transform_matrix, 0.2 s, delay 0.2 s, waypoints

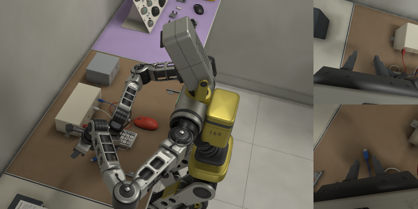R 388 178 48, 32 32 -89, 72 -70 0, 38. L 440 280 158, 47 -2 -88, -1 -100 2, 50. Base. Camera -59 1112 1410, 16 -68 -72, -95 -30 7
right matrix: 0.623 0.715 0.317 0.388 0.641 -0.699 0.319 0.178 0.450 0.005 -0.893 0.048; gripper: 0.038
left matrix: 0.880 -0.008 0.475 0.440 0.001 -1.000 -0.019 0.280 0.475 0.017 -0.880 0.158; gripper: 0.050
base: 0.000 0.000 0.000

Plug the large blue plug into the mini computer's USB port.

right matrix: 0.628 0.708 0.323 0.389 0.629 -0.706 0.325 0.178 0.458 -0.001 -0.889 0.047
left matrix: 0.878 -0.011 0.479 0.440 -0.004 -1.000 -0.016 0.279 0.479 0.012 -0.878 0.159
